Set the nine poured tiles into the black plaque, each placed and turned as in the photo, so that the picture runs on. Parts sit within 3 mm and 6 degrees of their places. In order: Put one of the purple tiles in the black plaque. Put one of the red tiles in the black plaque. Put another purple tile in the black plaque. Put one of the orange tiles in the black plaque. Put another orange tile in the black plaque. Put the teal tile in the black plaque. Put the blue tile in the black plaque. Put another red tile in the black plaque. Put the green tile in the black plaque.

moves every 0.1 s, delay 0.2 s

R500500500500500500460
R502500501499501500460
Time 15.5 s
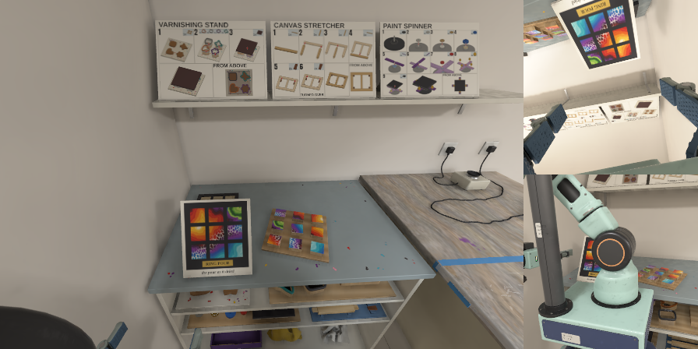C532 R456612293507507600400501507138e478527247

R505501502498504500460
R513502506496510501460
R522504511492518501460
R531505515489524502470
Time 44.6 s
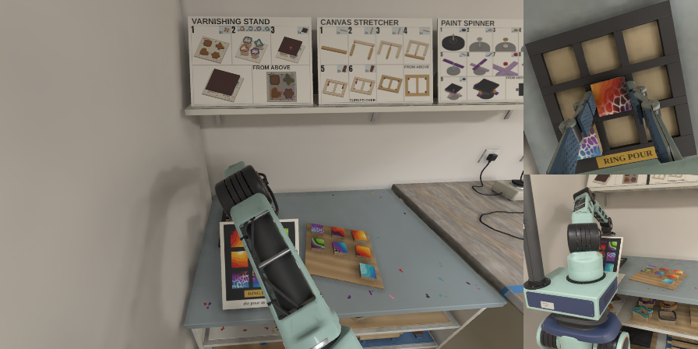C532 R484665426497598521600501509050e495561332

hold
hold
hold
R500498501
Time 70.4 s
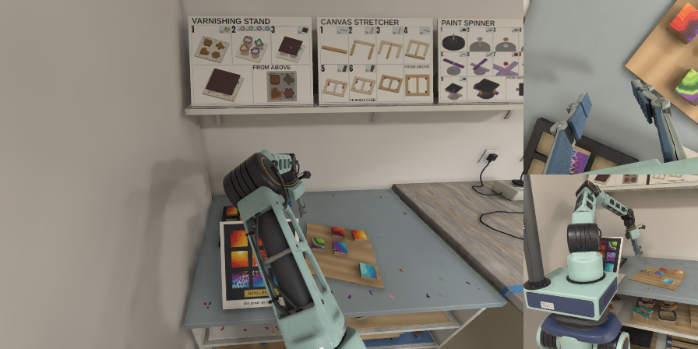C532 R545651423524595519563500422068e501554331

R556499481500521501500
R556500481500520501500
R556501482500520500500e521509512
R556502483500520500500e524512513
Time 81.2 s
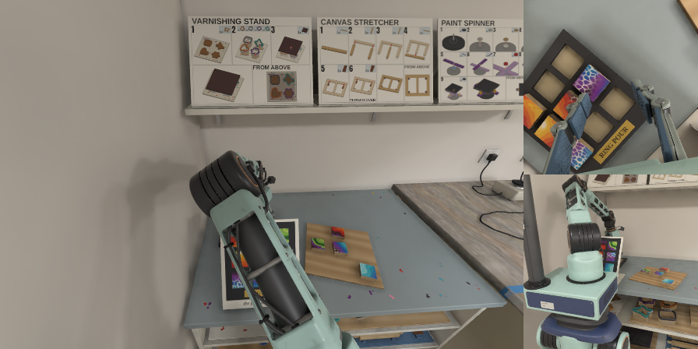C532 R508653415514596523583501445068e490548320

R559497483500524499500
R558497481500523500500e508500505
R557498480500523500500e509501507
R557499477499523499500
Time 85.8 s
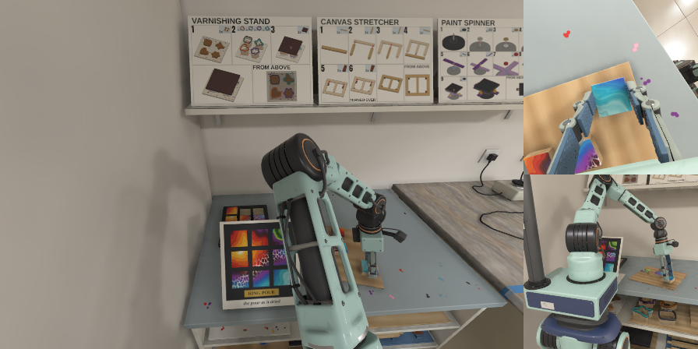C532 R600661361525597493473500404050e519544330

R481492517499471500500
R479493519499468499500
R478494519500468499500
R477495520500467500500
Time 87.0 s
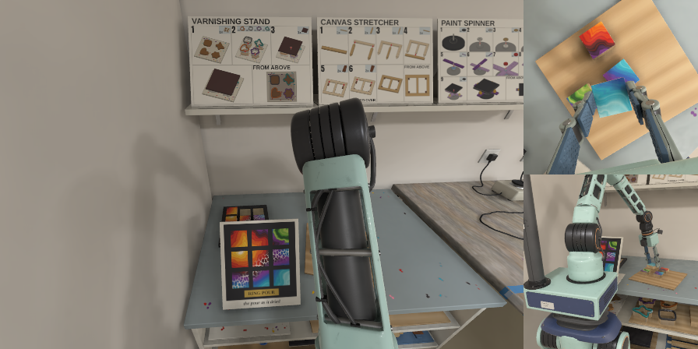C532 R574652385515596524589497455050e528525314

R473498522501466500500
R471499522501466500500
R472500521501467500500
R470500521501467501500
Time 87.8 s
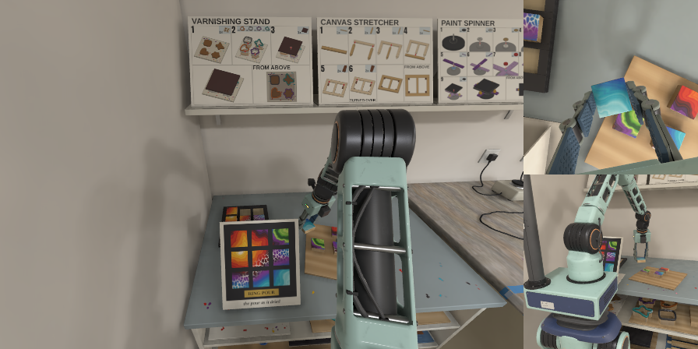C532 R549650404488595528585496552050e542528318

R458502513501468501500e500516515
R456502510501468501500
R453503507502469501500
R454505504502472501500
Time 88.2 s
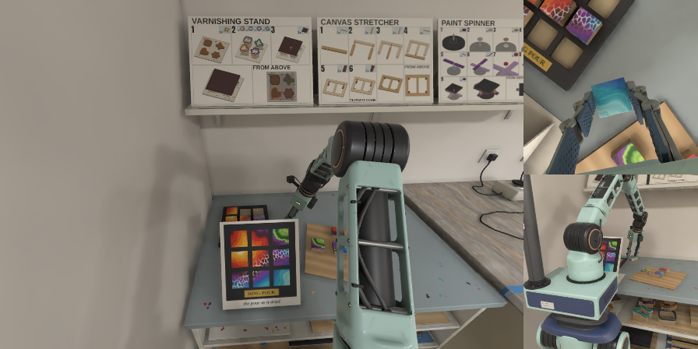C532 R535651410476595522556495583050e545535324

R458506500501476502500
R463507498501480502500
R472507498501485501500
R480507498501490501500
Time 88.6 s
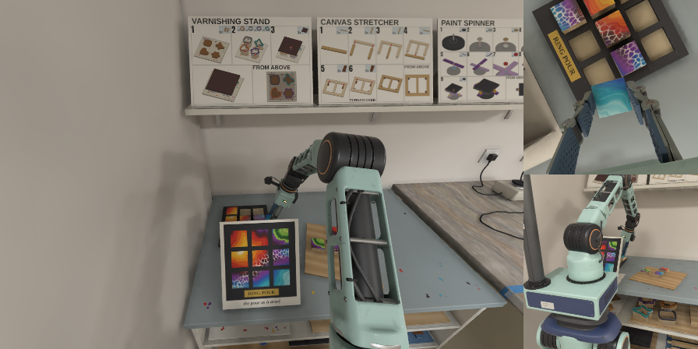C532 R512653412467594509510493599050e542542331

R489507498500495501500
R496504499
R499502499
hold
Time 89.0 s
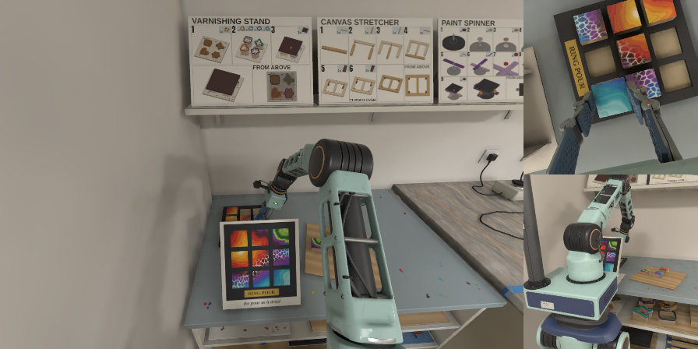C532 R503656411465593504493493599050e540546334

hold
hold
R499502500501499499500
R499504499
R498508498501500499500
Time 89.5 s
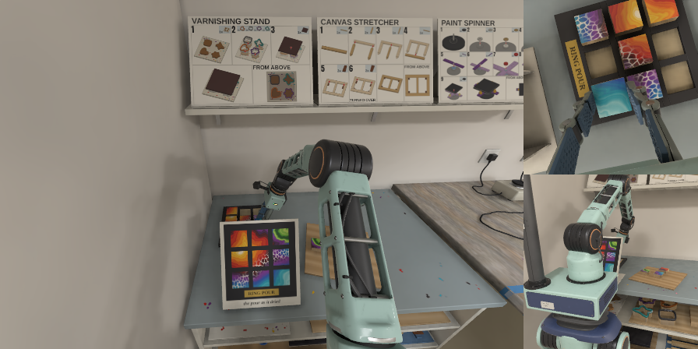C532 R503657411464593504493493599050e540546334

R499511497
R499512498500500499500
R500510500
R500507500
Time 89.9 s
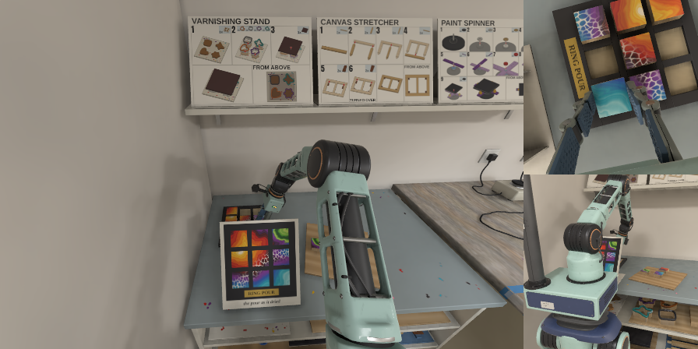C532 R502660410466594505492492599050e540547334

R500504500
R502501499
R503501499
R501502500498500497500
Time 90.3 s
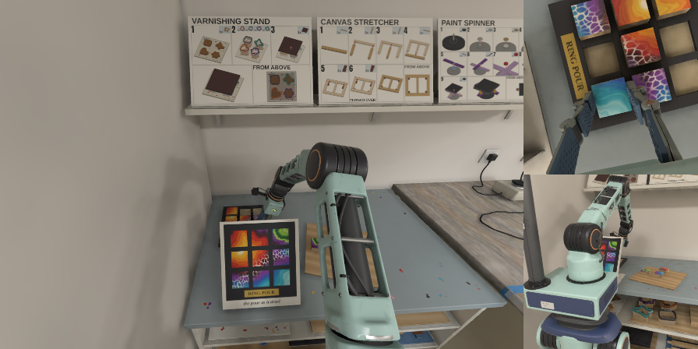C532 R502663410466594505492492599050e539549335

R499504501495500494500
R499505501495500494500
R499504501497500496500
hold
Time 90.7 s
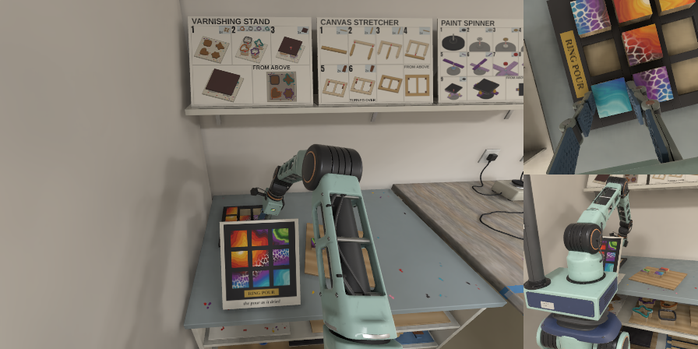C532 R502664410469595503492494600050e537550336

R500502500500500499500
hold
hold
R500502500500500500510
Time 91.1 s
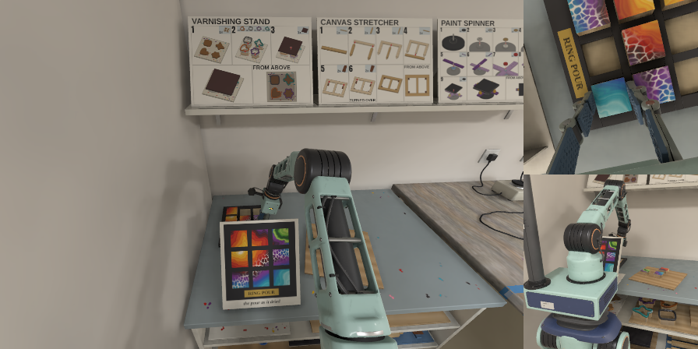C532 R502665411474597499492499600050e534552338

R500502500500500500505
hold
hold
R499499500
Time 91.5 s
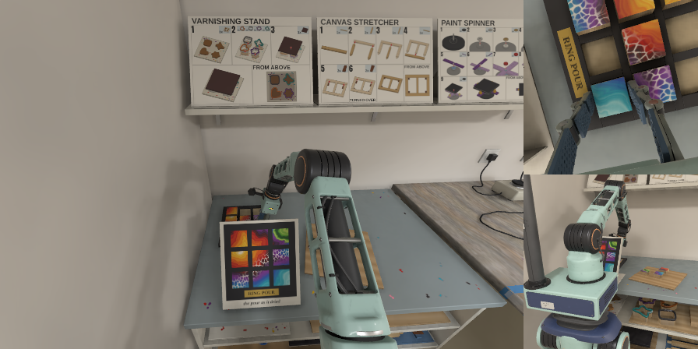C532 R502665411474596499492499600056e534552338

R499498500
R499494500
R500489500
R503486501500502500512
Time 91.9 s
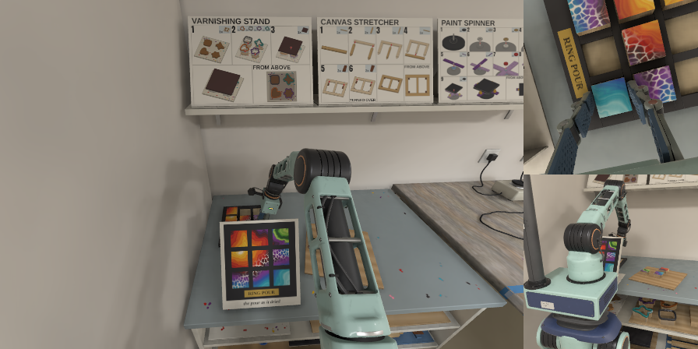C532 R502665410474597499492499600056e534552337

R509485501500505500500
R519485500500510500500
R530486500500517499500
R540488499499523499500
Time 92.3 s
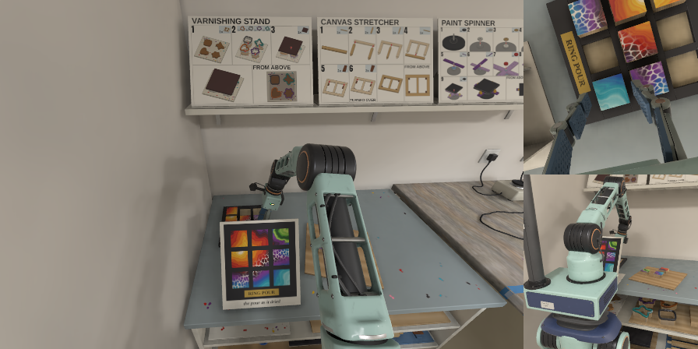C532 R505658411474597501497499600068e535549335

R544490497499525500500e509482486
R548492495500527500500
R547493493500528499500
R547495491499528499500
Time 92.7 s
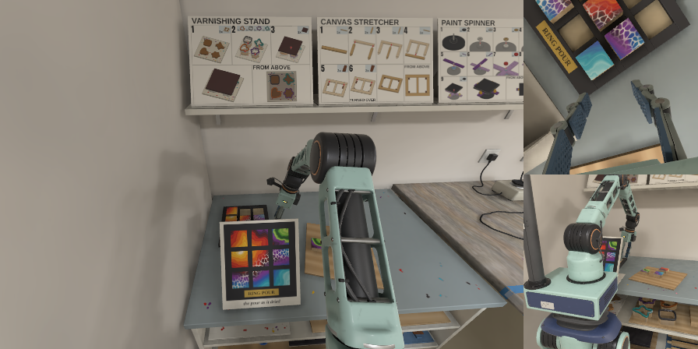C532 R522654410476597509531499595068e539541330

R547496490499528499500
R546497488499528499500
R545497486499529499500
R544499484499528499500
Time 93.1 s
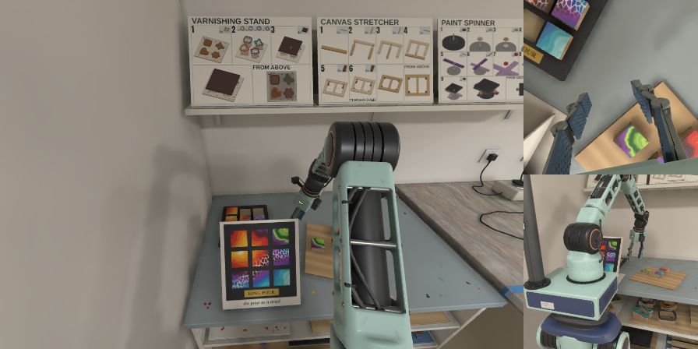C532 R543651406482597517568499573068e543534324

R544499482499528499500
R543500480499528499500
R542501479499528500500
R540503478499526500500
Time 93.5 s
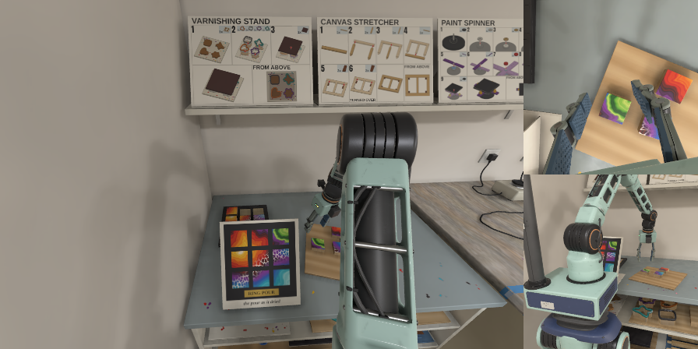C532 R560651400490597522590499543068e544529319

R537503479499524499500
R528504482499520499500
R520506486500515500500
R513506491500509500500
